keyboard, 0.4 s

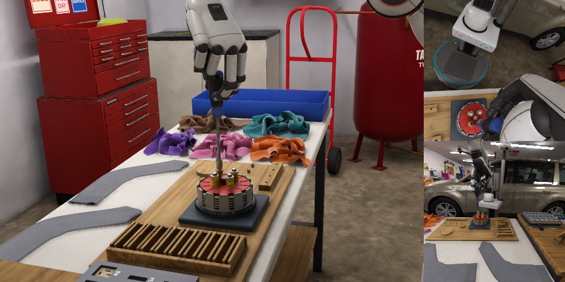R 2 203 1020, -18 94 28, 50 33 -80, 28, tips 22 41 177, 34 91 178, 8 89 178, -14 61 79, -31 60 72. Base. Camera 506, -1 30 95, 100 4 0

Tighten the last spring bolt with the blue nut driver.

> d1 w1 q35 z9 thumb 0 -5 0 index 0 3 0 middle 0 4 0 ring 0 1 0
